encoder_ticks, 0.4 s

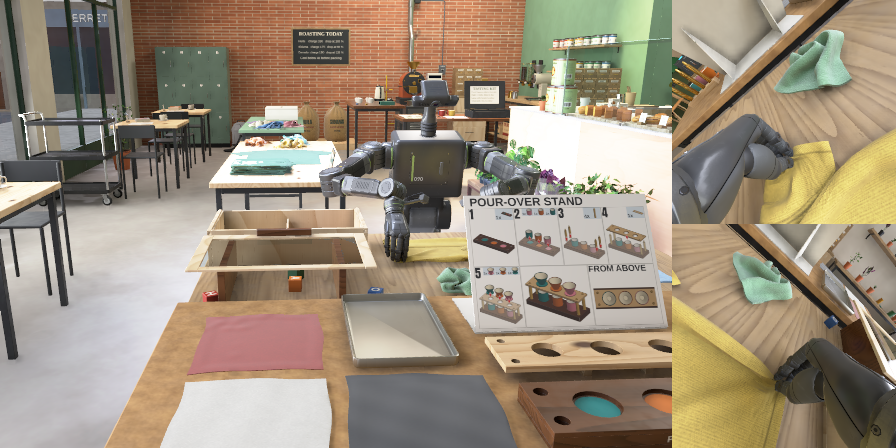R joints 88 34 -77 77 -127 64 -136, 687 -183 816, 4 1 -100, 100 4 4, 0, tips 14 41 125, 22 52 126, 2 49 126, -12 47 122, -27 49 109. L joints 91 16 -80 56 51 -64 48, 735 103 816, 3 -1 -100, -100 -4 -3, 0, tips 14 -40 125, 21 -52 126, 3 -49 126, -12 -47 122, -27 -49 110. Torso joints 176. Base. Camera 2424 -431 1391, -97 2 -26, 2 100 0
3046,2434,1176,2926,598,2778,506,0,14,41,125,22,52,126,2,49,126,-12,47,122,-27,49,109,3087,2228,1141,2689,2629,1324,2598,0,14,-40,125,21,-52,126,3,-49,126,-12,-47,122,-27,-49,110,176,0,0,2048

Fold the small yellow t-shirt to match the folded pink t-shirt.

3050,2444,1178,2945,596,2783,513,0,21,84,98,18,27,113,6,35,117,-12,48,122,-28,49,109,3102,2237,1146,2716,2627,1294,2608,0,22,-84,98,18,-27,113,5,-36,119,-12,-47,122,-27,-50,110,176,0,0,2048
